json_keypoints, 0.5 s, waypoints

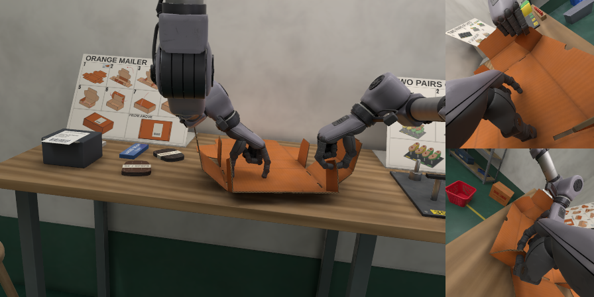R 265 -133 66, 0 0 -100, 9 100 0, 0, tips 15 36 108, 21 49 108, 5 45 63, -12 42 56, -28 40 51. L 352 55 16, 0 0 -100, -17 98 0, 50, tips 17 -1 124, 24 -88 125, 5 -44 70, -11 -40 62, -27 -38 56. Base. Camera -601 171 371, 96 -4 -29, -3 -100 6
{"right": {"points": [264.8, -133.5, 185.7, 263.7, -143.3, 65.7, 265.5, -123.4, 65.7], "thumb": [15.3, 36.3, 108.1], "index": [21.1, 49.0, 107.8], "middle": [5.0, 45.2, 63.0], "ring": [-11.7, 42.3, 55.8], "little": [-27.7, 40.1, 50.6]}, "left": {"points": [352.4, 55.6, 136.5, 346.3, 89.6, 16.4, 358.4, 20.7, 16.6], "thumb": [17.3, -1.0, 124.4], "index": [24.3, -88.4, 125.2], "middle": [5.0, -43.5, 70.4], "ring": [-11.4, -40.5, 62.3], "little": [-27.2, -38.1, 56.3]}, "base": [0.0, 0.0, 0.000]}

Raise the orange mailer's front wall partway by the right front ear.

{"right": {"points": [329.3, -125.9, 168.5, 328.5, -135.9, 48.5, 330.4, -116.0, 48.5], "thumb": [17.6, 50.7, 101.0], "index": [20.1, 38.1, 98.9], "middle": [5.0, 45.3, 62.9], "ring": [-11.7, 43.3, 55.8], "little": [-27.3, 39.3, 51.2]}, "left": {"points": [347.5, 57.6, 122.3, 343.2, 84.6, 2.3, 352.3, 30.4, 2.4], "thumb": [15.4, -6.0, 124.4], "index": [24.3, -85.3, 125.3], "middle": [5.0, -43.5, 69.3], "ring": [-11.4, -40.6, 62.1], "little": [-27.2, -38.1, 56.1]}, "base": [0.0, 0.1, 0.000]}
